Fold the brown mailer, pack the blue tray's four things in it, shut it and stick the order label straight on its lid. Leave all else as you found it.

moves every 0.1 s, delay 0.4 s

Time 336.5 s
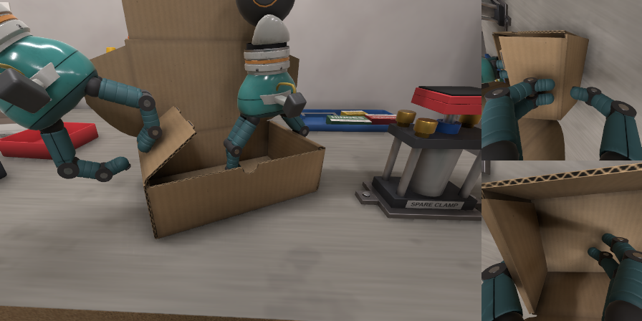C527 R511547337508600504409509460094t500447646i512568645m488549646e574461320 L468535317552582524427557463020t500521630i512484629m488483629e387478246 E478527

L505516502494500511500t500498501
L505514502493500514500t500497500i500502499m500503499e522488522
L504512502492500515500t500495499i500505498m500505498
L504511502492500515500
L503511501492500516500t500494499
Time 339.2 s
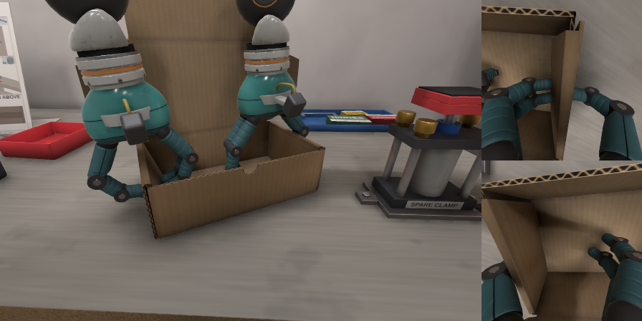C527 R511547336508600504409509460094t500447646i512568645m488549646e574461320 L469549318509599504411510456020t500517628i512481631m488480631e410473266 E478527

L501499500502500496500
L502499501t500488494i500510495m500510495
Lt500488494i500509496m500509496
Lt500488494i500507498
hold
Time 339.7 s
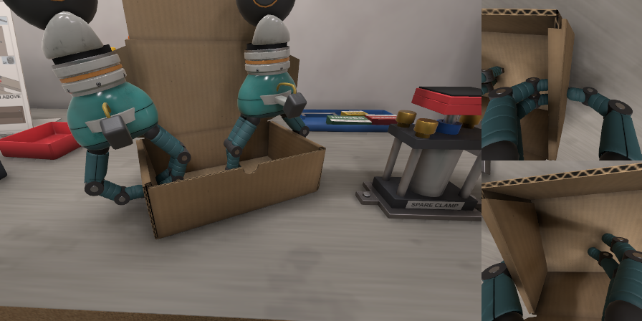C527 R511547336508600503409509460094t500447646i512568645m488549646e575461320 L469549317519598509412521457012t500515627i512486630m488486630e405474262 E478527

L503502501498500503500i500507497m500508496
L503505502496500507500
L504508502495500509500t500488493
L503510501495500509500
L503512501495500509500
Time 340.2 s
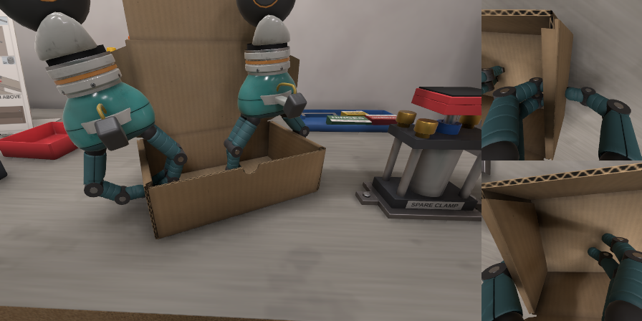C527 R511547337508600503409509460094t500447646i512568645m488549646e575461320 L469549317520598509412522457006t500513628i512489629m488489629e404474262 E478527

L503513501496500509500t500489495i500508496m500508496
L503507501497500506500
L503500501
L503499501
hold
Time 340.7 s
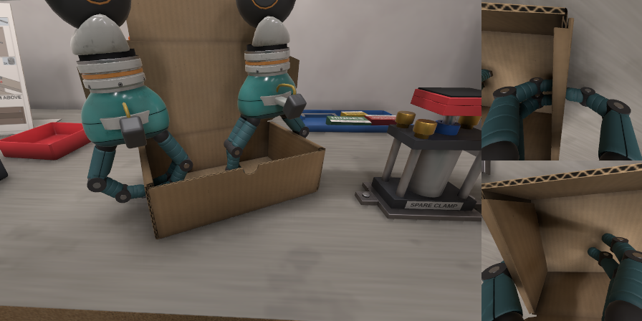C527 R511548337508600504409509460094t500447646i512568645m488549646e575461320 L468550317504600502410504456005t500512626i512490628m488490628e413472267 E478527

hold
Lt500494497i500504498m500504498
Lt500500499i500501500m500501500
Lt500502500i500498500m500498500
Lt500503500i500497500m500497500
Lt500503500i500495500m500495500
Lt500507502i500492501m500492501
Lt500508502i500492501m500492501
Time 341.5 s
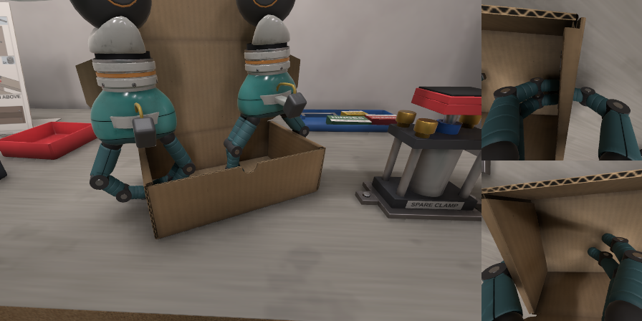C527 R511547337508600503409509460094t500447646i512568645m488549646e575461320 L468550317499600499410498456005t500513628i512491629m488490629e416472269 E478527

Lt500506501i500494501m500494501
Lt500502500i500496501
hold
Lt500499500
hold
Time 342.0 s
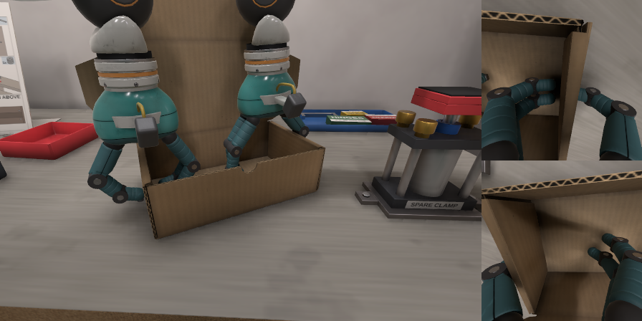C527 R511547336508600504409509460094t500447646i512568645m488549646e574461320 L469550317499600499410499456023t500522630i512482630m488482630e416472269 E478527

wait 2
L499495501
L499485501e498488500
L500478501
L501476501
L502472502501500497500
L503467503502500494500
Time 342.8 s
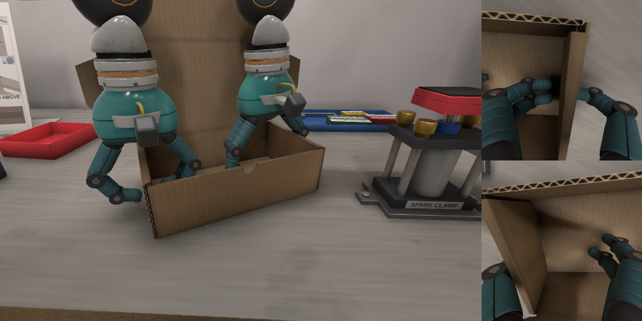C527 R511547336508600503409509460094t500447646i512568645m488549646e574461320 L469549317499600499410499456026t500522630i512479630m488480630e416471269 E478527

L509472505504500491500
L516487509505500488500
L516498509504500489500
L508500506
L502500503501500499500
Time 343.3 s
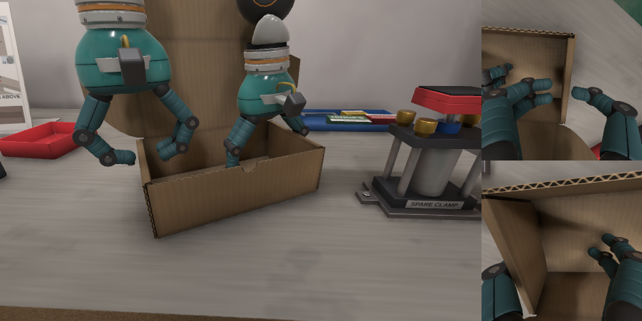C527 R511547336508600504409509460094t500447646i512568645m488549646e574461320 L470534318503600501410504456026t500522630i512479630m488480630e413463267 E478527

hold
hold
hold
L500511500e500502500
L500520500e500507500
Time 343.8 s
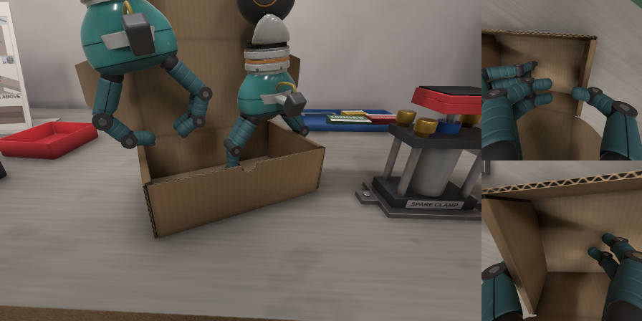C527 R511547336508600503409509460094t500447646i512568645m488549646e574461320 L476530321517598507412518457026t500522630i512479630m488480630e411465266 E478527

L500520501500501499500e500510500
L499515501
L500514502
L500511502t500503504
L500499502t500504505
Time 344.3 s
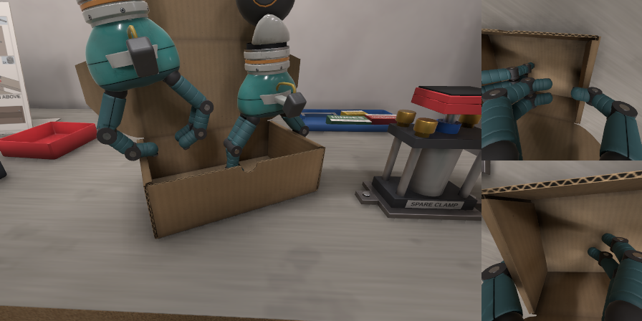C527 R511547337508600504409509460094t500447646i512568645m488549646e574461320 L476535321517598507412518457024t500521628i512479630m488480630e411466267 E478527

L499487502t500504506
L499486502t500504504
L500492501t500500501
Lt500499498
hold
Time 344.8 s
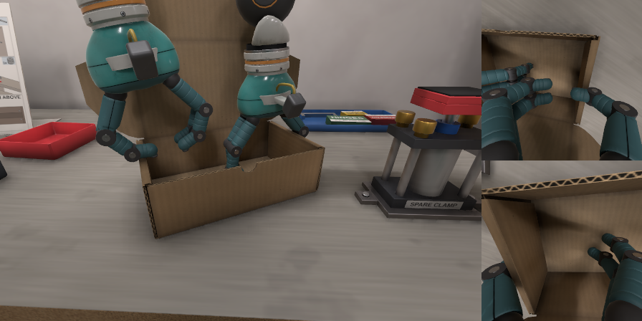C527 R511547337508600503409509460094t500447646i512568645m488549646e574461320 L476534321516598506411517457025t500522629i512479630m488480630e411466267 E478527

R502506500
R502487502501499496500
R502465504502497496500
R500448503502497498500t500493499i500492500m500508500
R501449501m500510500e505473494
R501470500t500493499
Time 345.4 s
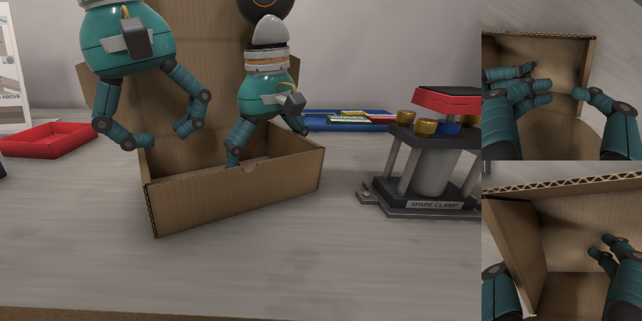C527 R512547336509600503409510459090t500449646i512566646m488547646e575460320 L476531321517598507411519457026t500523629i512479630m488480630e410465266 E478527

R501490501
hold
R500501500
hold
R500500500 L500500500
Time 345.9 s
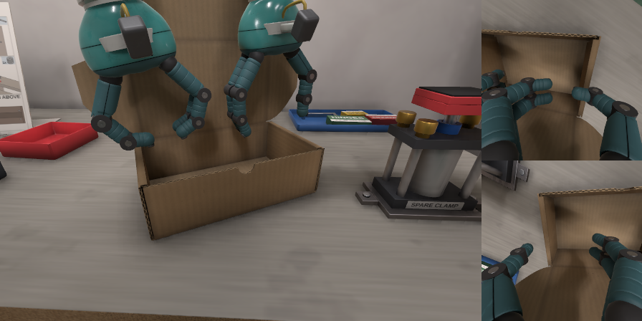C527 R512526338511599506411512457091t500445645i512554647m488553647e577450317 L476531321517598507411519457026t500523629i512479630m488480630e410464266 E478527

R500501500
hold
hold
hold
R500502500499500501500t500510500i500494500m500493500 L497502498499500502500i500499500m500498500
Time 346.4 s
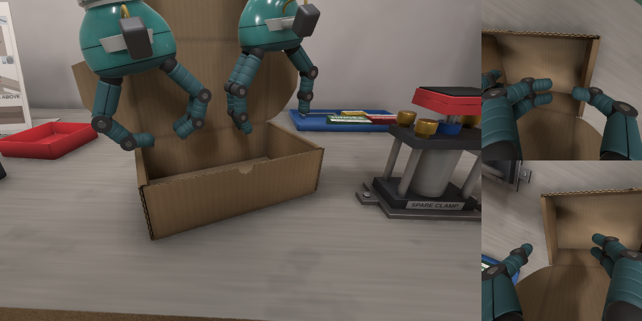C527 R512526338511599505411513457092t500445645i512554647m488554646e577450317 L476531321517598507411519457026t500523629i512479630m488480630e410464266 E478527

R500502500498500503500t500515493i500489498m500488497 L494503497498500504500
R501502500498500503500i500488497m500488496 L493503497498500505500
R501502500499500503500t500506495i500488490m500487488 L493502496498500505500
R501502500499500503500t500505495i500486486m500487487 L493502496497500505500
R501502500498500504500t500511490i500488487m500489489 L493503496497500505500
R500503500498501504500i500490493m500489495 L493503497498500505500
R501503500498501503500i500490498m500490498 L493503497498500505500
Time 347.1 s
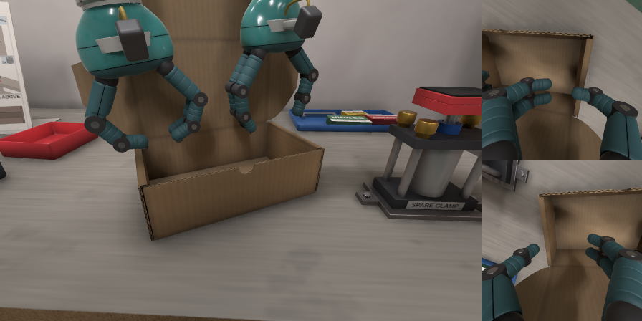C527 R512527338508600503410509457066t500460640i512543644m488542643e579451317 L473532319512599505411513457027t500523629i512479630m488478630e411463266 E478527

R501502500498500503500t500503498i500494499m500494499 L494505497498500505500
R500501500498500504500t500502500i500495500m500495500 L495508497498500504500
R500502500498500504500t500505501i500497500m500498500 L498510498
R501502500498500503500t500504500i500499500m500499500 L499510499499500501500
R501502500499500503500t500506499i500498499m500498499 L500510500
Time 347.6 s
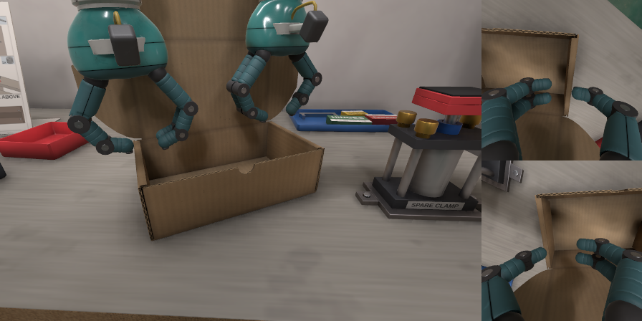C527 R513528337502600500410501457036t500471629i512525631m488524631e582452316 L469533317502600501410502457027t500523629i512478630m488478630e413462267 E478527

R501502500499500503500t500500499i500499500m500499500 L500510500
R500502500498500503500t500502499i500496499m500497499 L500511500
R500502500498500503500t500501500i500500501m500501500 L500511500
R501502500498500504500t500502500i500499500m500499500 L500510500
R501502500498500504500t500501501i500501500m500501500 L500510500
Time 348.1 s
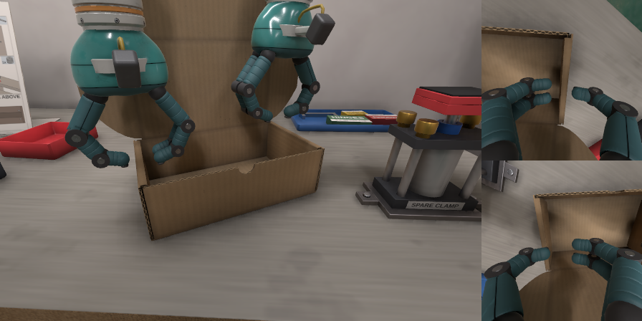C527 R513528337495600497410494457027t500477629i512521630m488521630e585454315 L468538317499600499410499457027t500523629i512478630m488478630e414465268 E478527

R500502500499500503500i500501500 L500510500
R500502500498500503500 L500510500
R501502500498500503500 L500510500
R501502500499501503500 L500510500
R500501500499501502500 L500506500e501500500
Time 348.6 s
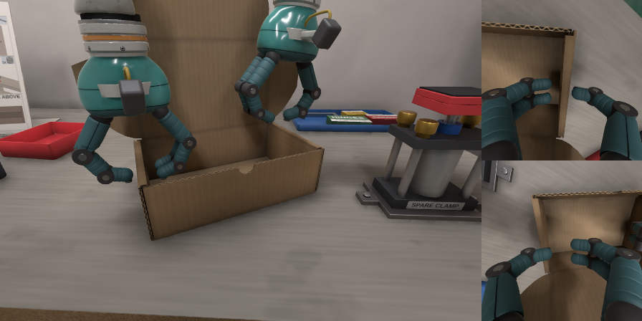C527 R513529337489599494410487458025t500478629i512520631m488520630e588455315 L468543317499600499410499457027t500523629i512478630m488478630e414468268 E478527

R500500500499500501500
hold
hold
hold
hold
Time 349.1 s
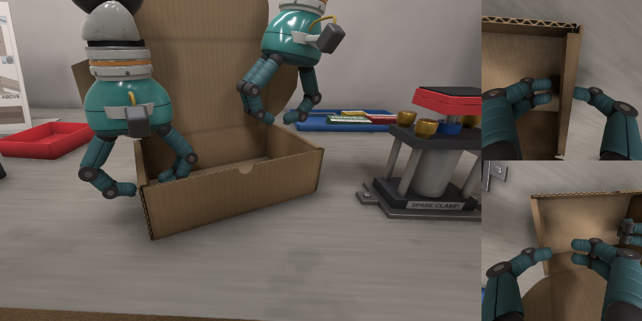C527 R513530337484598491411482459026t500478629i512521631m488521630e590456314 L468548317499600499410499457027t500523629i512478630m488478630e415470268 E478527

hold
L500499499
hold
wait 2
R500510499
R499519499
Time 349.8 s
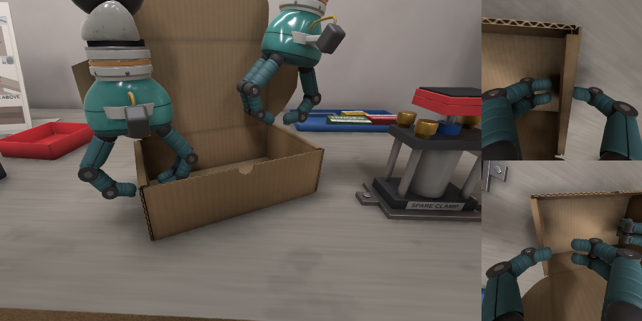C527 R513530337484598491411481459026t500478629i512521631m488521630e590456314 L468548316499600499410499457027t500523629i512478630m488478630e415470268 E478527

R499520499
R500514500
Rt500498503
R500509500t500496504
R503500501500500497500t500495506
R508491504502500494500
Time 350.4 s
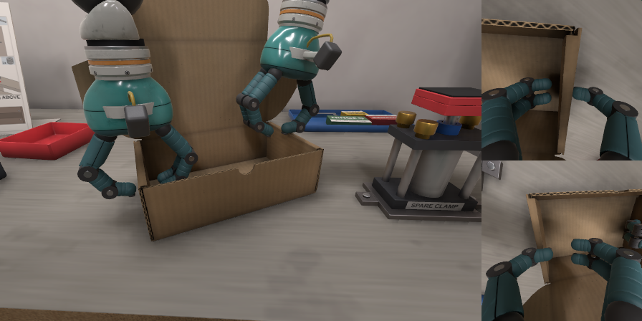C527 R513535337484598491411482459024t500480627i512521631m488521630e589458315 L468547316499600499410499457027t500523629i512478630m488478630e415470268 E478527

R514494507504499491500t500495505e496489500
R517503507506499489500
R511516504504500491500t500501499
R504526502t500502498
R501531501
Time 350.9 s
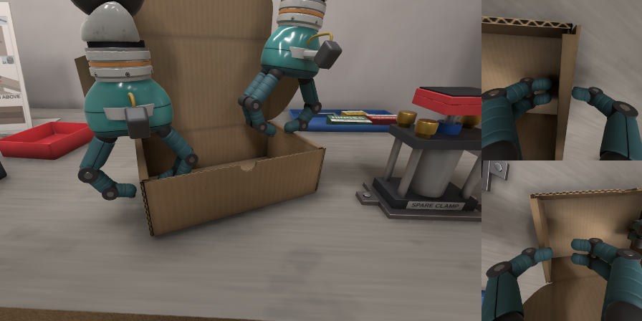C527 R516533338491599495410490458027t500477631i512521631m488521630e588456314 L468548316499600499410499457027t500523629i512478630m488478630e415470268 E478527

R500528500
R500517500
R500506500
hold
hold
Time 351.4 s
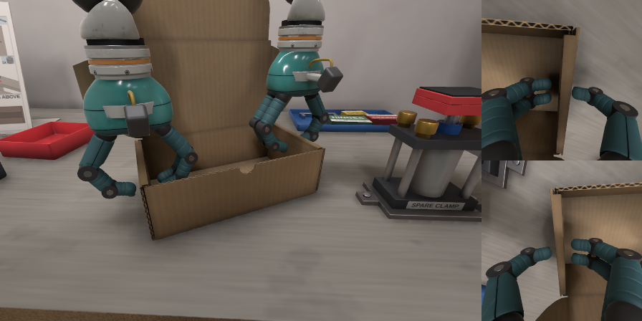C527 R520543340501600499409501458026t500477630i512521631m488521630e586459316 L468547316499600499410499457027t500523629i512478630m488478630e415470268 E478527

R500502499t500504500i500496500m500496500 L500502501t500496500i500504500m500504500
R501503499t500505500i500495500m500495500 L500503501500501500500t500495500i500505500
Ri500495500 Lm500504500
Rt500504500i500495500m500495500 L500501500t500497500i500505500m500504500
Ri500495500m500495500 Lt500498500i500505500m500504500
Rt500503500i500495500m500495500 Lt500498500i500505500m500504500
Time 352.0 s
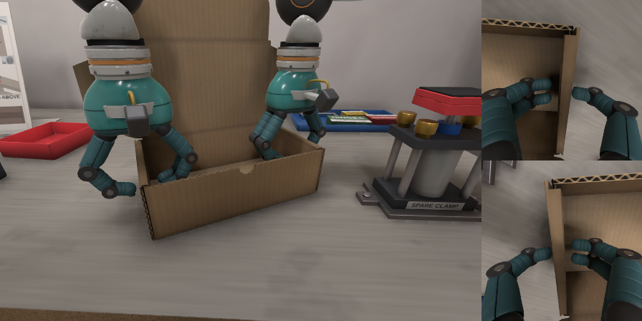C527 R520548340501600499409500458023t500479630i512519631m488519630e585462317 L468548317499600499410499457024t500521629i512480630m488479630e415470268 E478527

Rt500503500i500495500m500495500 Lt500497500i500505500m500504500
Rt500504500i500495500m500495500 Lt500496500i500505500m500504500
R499500501t500504499i500495500m500495500 L499499501t500496500i500505500m500504500
R496494508500502500500t500503497i500497498m500497498 L494494510500501500500t500496500i500499500m500504501
R491488516500504500500t500508493i500493495m500494495 L488489522500503500500t500501500m500504501
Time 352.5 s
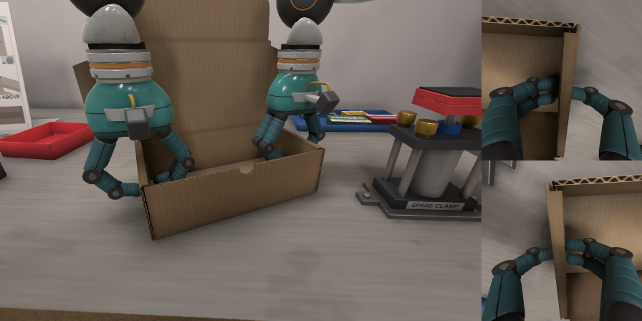C527 R520548340501600499409500458011t500484630i512513631m488513630e585462316 L468548317499600499409499458014t500517629i512486631m488485630e415470268 E478527

R486490523500505500500t500513490i500490492m500490492 L483490531500505500500t500499498i500503498m500501499
R483497526500506500500i500491494m500490494e476502507 L481496535500506500500t500493495i500508496m500505496
R483501528500506500500t500513493i500489495m500489495e473504507 L480500537501506500500t500487491i500512494m500509493
R482500528501506500500 L480500537501506500500t500486491i500512494m500510494
R485502524501506500500 L482501534501505500500t500487492
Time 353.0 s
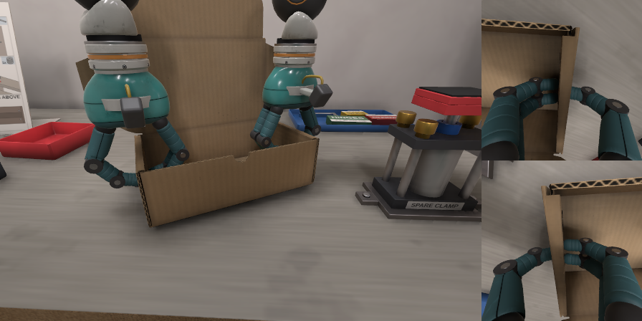C527 R517545345501600499408500461005t500487628i512509630m488509630e581462318 L465545323499600499408499460008t500514630i512488631m488489632e417470269 E478527

R488505519500505500500t500513492m500489494 L485502531501505501500
R492507513500503500500 L489505523500504501500i500512494
R496509506 L494510512m500510494
R499509501 L498511503
R500505499501500499500 L500506501
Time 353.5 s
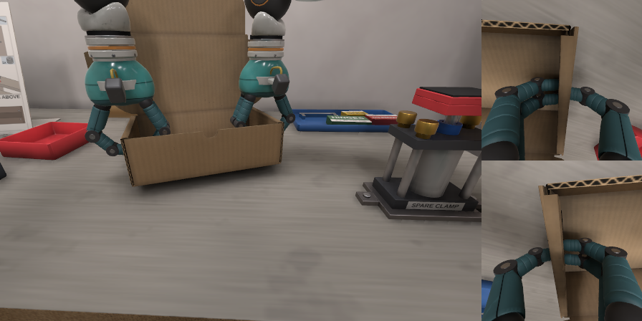C527 R508546358501600499404501471004t500487629i512508630m488509630e568466321 L454545342500600499405500470004t500512629i512491630m488491630e431474273 E478527

hold
hold
Rt500510494i500492495m500492495 Lt500490494i500509495m500507496
Rt500504498i500497498m500497498 Lt500497498i500503498m500503499
Rt500499500i500501500m500501500 Lt500501500i500499500m500499500
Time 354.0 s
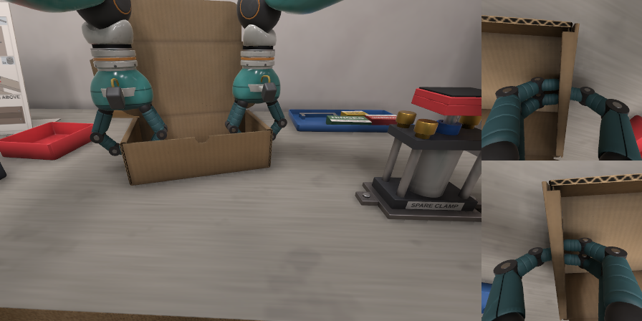C527 R507549361501600499404501473004t500487629i512508630m488509630e565468321 L452548346499600499404499473004t500512629i512491630m488491629e438477275 E478527

Rt500498500i500502500m500502500 Lt500502500i500498500m500498500
R500502500t500497500i500503500m500503500 Lt500503500i500497500m500496500
Rt500496500i500504500m500504500 Lt500504500i500496500m500496500
Rt500489501i500512500m500512500 L500500500t500511501i500489500m500490501
Rt500492501m500510501 Lt500508501
Rt500495500i500508500
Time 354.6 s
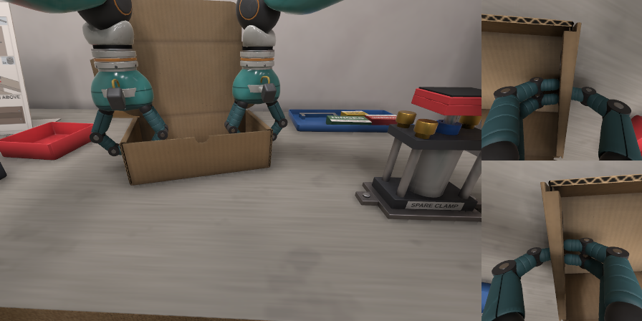C527 R507549361502600499404501473009t500485629i512510630m488511630e565468321 L452549346499600499404499473009t500515629i512489630m488489630e438477275 E478527

Lt500501500
hold
Rt500501500m500501500 Lm500499500
hold
hold
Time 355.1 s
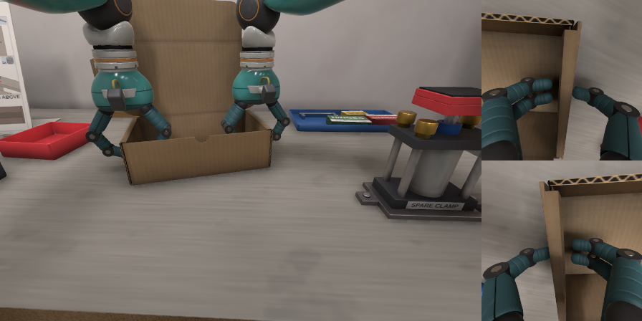C527 R507549361502600500404501473028t500476629i512522630m488521631e565468321 L452549346499600499404499473028t500523630i512478630m488479631e438477274 E478527

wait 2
R500498500 L500497500
R500484500 L500481500
R500469501 L500463500
R501461501e504478499 L498455498500500499500e484471499
R502462500e504479498 L494457495500500498500e480472497
R504462498499500502500e510481497 L486460490500500497500
R506462496498500504500 L481462486501500496500
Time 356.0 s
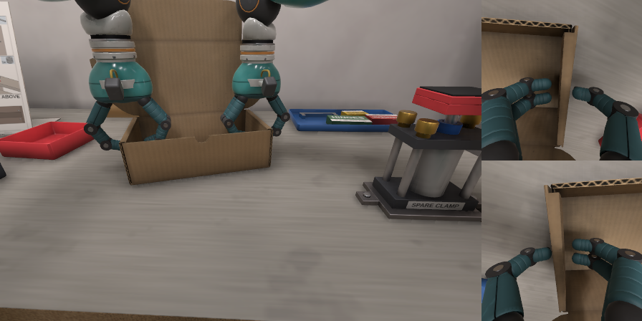C527 R507544361501600500404501473028t500477629i512522630m488522631e566466321 L452543346499600499404499472028t500523630i512478630m488478631e437475274 E478527

R508463495498500505500 L477464483501500495500
R509466495498500505500 L478466484501500495500
R506478496499500504500 L487479490
L496494497
hold
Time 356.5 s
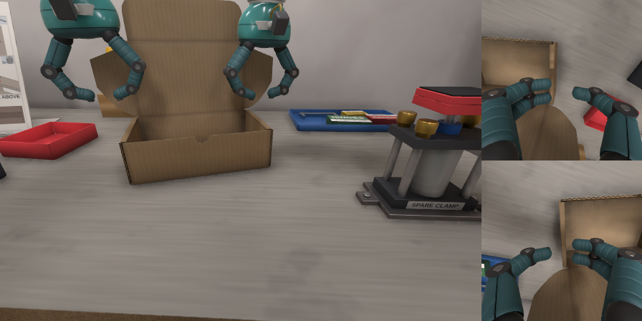C527 R509523360498600498404497473028t500477629i512522630m488522631e571456319 L445521342504600500404504472028t500523630i512478630m488478631e423461271 E478527

hold
hold
Lt500506506i500494506m500494506
Lt500519514i500478515m500478515
Lt500539517i500460517m500460517
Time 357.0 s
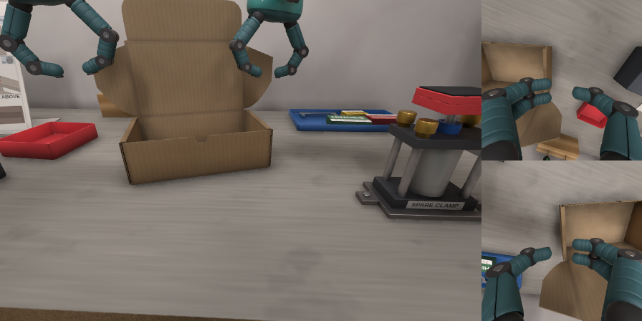C527 R511516359493600497404492473028t500477629i512522630m488522631e576452318 L441513338507600501404507472028t500523630i512478630m488478631e413457266 E478527

Lt500541510i500456509m500456509
Lt500529503i500469502
Lt500517498i500484498m500484498
Lm500494499
hold
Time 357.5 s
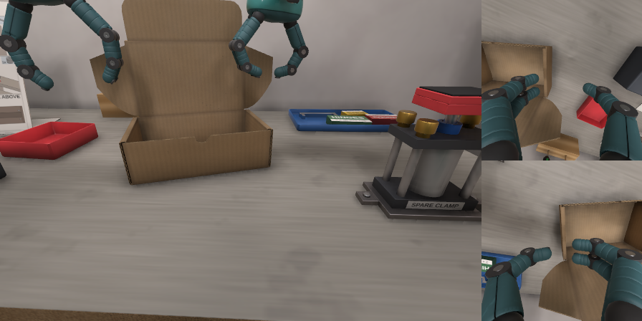C527 R511516359493600497404492473028t500477629i512522630m488522631e576452318 L441513339507600501404507472084t500550646i512449648m488449648e413457267 E478527

Rt500499500
Rt500494506i500506506m500506506 Lt500501500
Rt500480514i500522515m500522515
Rt500461517i500540517m500540517
Rt500459511i500544510m500544510
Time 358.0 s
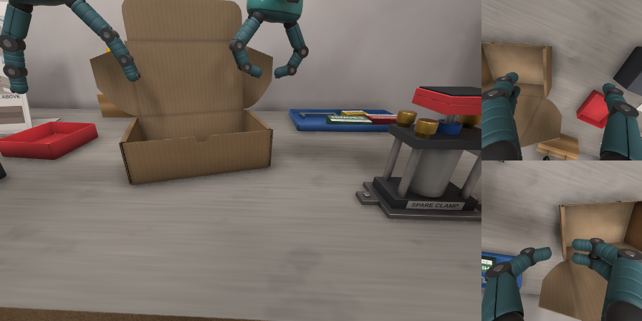C527 R511516359493600497404492473028t500477629i512522630m488522631e576452318 L441513339507600501404507472126t500574646i512426647m488426647e413457267 E478527

Ri500531502m500531502
Rt500483498i500515498m500515498
Rt500492498
hold
R502500501500502500500t500503500i500496500m500497500 Lt500496500i500504500m500505500
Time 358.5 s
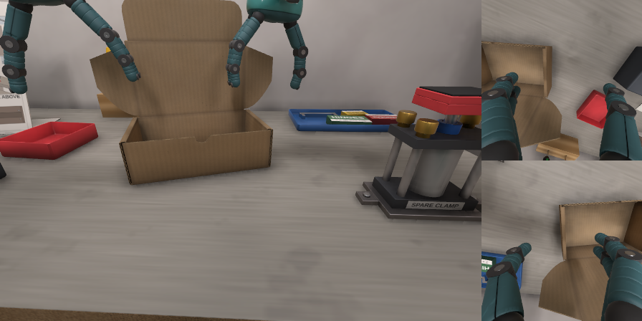C527 R511516359493600497404492473112t500437648i512565648m488565649e576452318 L441513339507600501404507472126t500575646i512426647m488426647e413457267 E478527

R512498503500511499500t500512500i500488500m500488500 Lt500488500i500512500m500512500
R523497506499521499500t500512500i500488500 Li500512500m500512500
R528496508499527499500t500510499i500489499m500490499e517494494 Lt500490500i500511500m500511500
R528497508500528499500t500507499i500489499m500490499e517492493 Lt500493500i500511500m500511500
R527496507500527499500t500505500i500489500m500489500 Lt500494500i500511500m500511500
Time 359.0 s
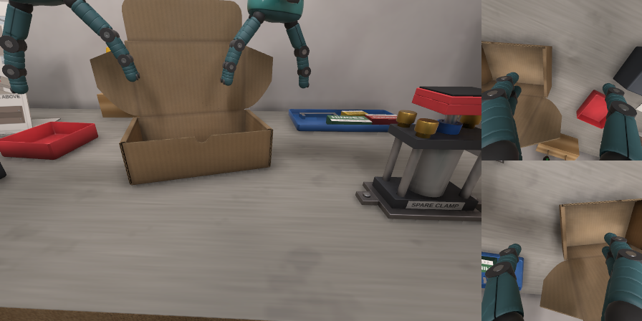C527 R511516359493600497403493476126t500428646i512571647m488572647e576452318 L441513339507600501404507472126t500573646i512428647m488429647e413457267 E478527

R528496507499527499500t500505500i500488500m500488500 Lt500494500i500511500m500511500
R528497507499527499500t500506500i500487500m500488500 Lt500494500i500511500m500511500
R526497507500525499500t500508500i500488500m500489500 Lt500493500i500511500m500511500
R516498504500515499500t500508500i500488500m500488500 Lt500492500i500511500m500511500
R505499501500505499500t500509500i500488500m500488500 Lt500491500i500512500m500512500
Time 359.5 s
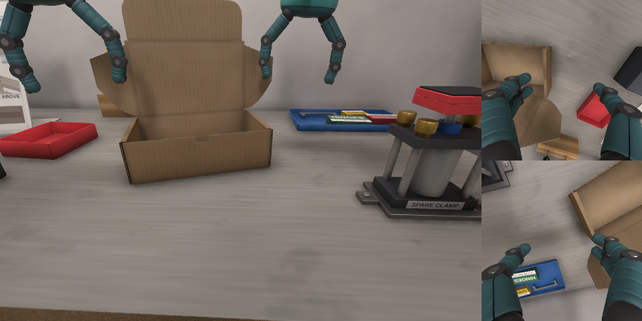C527 R526514363494600500404495526093t500442646i512552646m488553647e585449315 L441513339507600501404507472094t500558646i512447647m488447647e413457267 E478527

R500500500t500509500i500488500m500488500 Lt500491500i500512500m500512500
Rt500509500i500488500m500488500 Lt500491500i500512500m500512500
Rt500509500i500488500m500488500 Lt500492500i500512500m500512500
Rt500512500i500489500m500488500 Lt500489500i500511500m500511500
R500500500t500512500i500495500m500494500 Lt500488500i500506500m500506500
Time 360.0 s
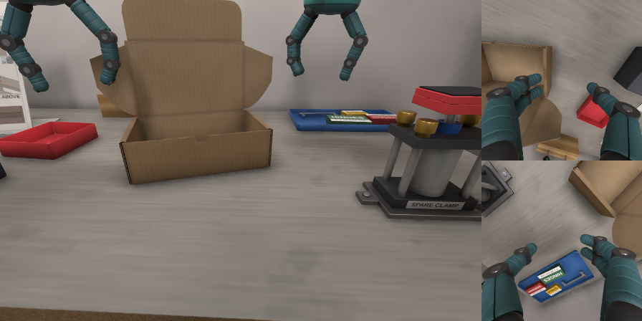C527 R535513366496600501415496553062t500455646i512533647m488534647e590449312 L441513339507600501404507472064t500546646i512465647m488465647e413457267 E478527

R502500499t500512500i500496500m500494500 Lt500488499i500505499m500505499 B500500502
R504500498500501500500t500513500 Lt500487499 B501499504
R506500497t500503499i500497499m500496499 Lt500494498i500506498m500506498 B502498506
R508501496500502500500t500509497i500491498m500491498 Lt500498500i500501500m500501500 B502497507
R510501495500502500500t500502500i500499500m500499500 Lt500497499i500501500m500502500 B502497509
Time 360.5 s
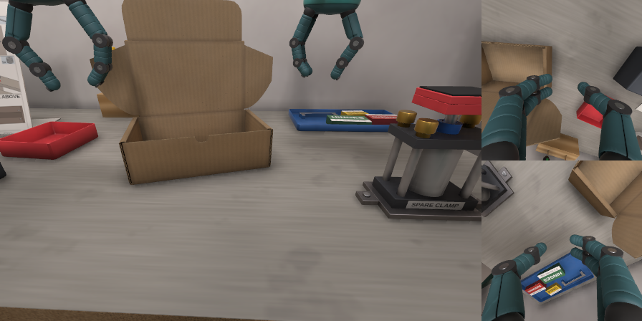C527 R535513365496600501415496552033t500471646i512520647m488521647e591449312 L441513339507600501404507472035t500530646i512478647m488478647e413457267 E478527

R511500493500502500500t500509498i500496499m500496499 Lt500490498i500505499m500505499 B503497512
R512499492500503500500t500499501i500504501m500504501 Lt500500501i500499500m500499500 B504497514
R513500492500503500500t500500501i500503501 Lt500496499i500503499m500503499 B504496515
R515501491499503500500 Lt500503501i500496501m500496501 B504495516
R517500489499504500500 Li500497501 B505494518
